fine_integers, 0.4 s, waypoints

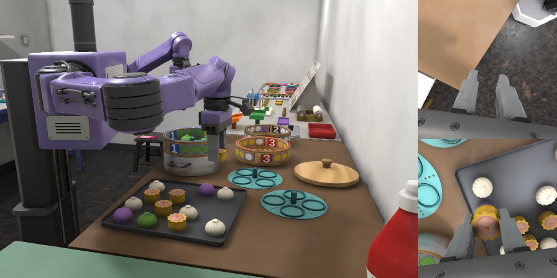R 424 -152 1018, 0 0 -100, -40 -92 0, 36. L 292 410 1093, 0 1 -100, -99 -15 0, 29. Base. Camera 396 -1025 1303, 1 96 -27, 100 -1 0
42395,-15155,101830,-30751,6363,-40,3557,29238,41037,109271,-23775,20457,52,2873,0,0,0

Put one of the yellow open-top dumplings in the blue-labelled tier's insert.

34116,503,105196,-31378,336,-26,3503,29257,41063,109269,-23778,20461,50,2873,0,0,-1
